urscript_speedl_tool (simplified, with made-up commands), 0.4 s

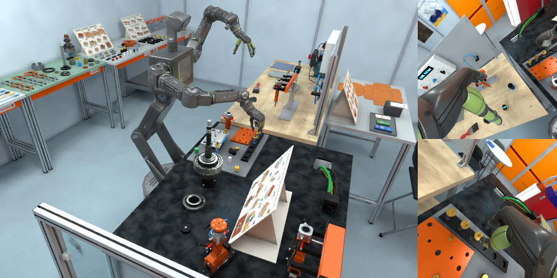R 298 866 1478, -1 100 0, 97 1 -26, 10, tips 15 29 125, 15 64 125, 6 43 74, -10 40 66, -21 39 59. L 232 553 1875, 0 100 0, -92 0 40, 96, tips 15 12 123, 21 -106 124, 4 -106 125, -13 -107 122, -28 -104 102. Base. Camera 1834, 2 54 84, 100 -3 0

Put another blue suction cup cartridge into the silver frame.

right: speedl(in_tool([-0.003, 0.002, 0.013, 0.00, 0.00, 0.00]), a=5)
right: rq_move(230)
right: set_thumb([0.000, 0.000, 0.000])
right: set_index([0.000, 0.000, 0.000])
right: set_middle([0.000, 0.000, 0.000])
right: set_ring([0.000, 0.000, 0.000])
right: set_little([0.000, 0.000, 0.000])
left: speedl(in_tool([0.001, 0.001, 0.000, 0.00, 0.00, 0.00]), a=5)
left: rq_move(0)
left: set_thumb([0.000, 0.000, 0.000])
left: set_index([0.000, 0.000, 0.000])
left: set_middle([0.000, 0.000, 0.000])
left: set_ring([0.000, 0.000, 0.000])
left: set_little([0.000, 0.000, 0.000])
set_base([0.000, 0.000, 0.000])
